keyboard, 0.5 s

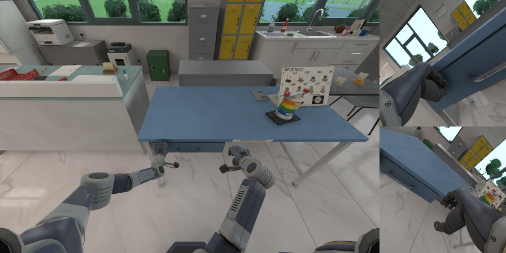R 206 585 368, 0 97 24, 1 -24 97, 50, tips 15 15 124, 21 79 125, 4 79 125, -13 79 122, -28 82 109. L -158 744 568, 0 76 65, 0 65 -76, 0, tips 15 -37 123, 21 -48 125, 4 -43 121, -12 -48 120, -28 -53 109. Base. Head 0 44. Camera 1478, 0 70 72, 100 0 0

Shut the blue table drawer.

L> w5
